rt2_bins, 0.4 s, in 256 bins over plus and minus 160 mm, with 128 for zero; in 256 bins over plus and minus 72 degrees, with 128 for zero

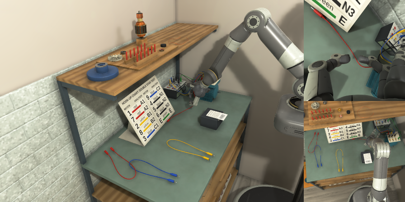R 699 -125 102, 57 -12 -82, 43 -81 41, 21, tips 0 -23 158, 30 122 159, 0 21 160, -30 125 157. Base. Camera 160 1200 910, 47 -73 -49, -86 -51 -6

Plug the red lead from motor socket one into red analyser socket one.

0 149 139 109 133 150 162 220 128 128 128 128 128 128 128 128 128 128 128 128 128 128 128
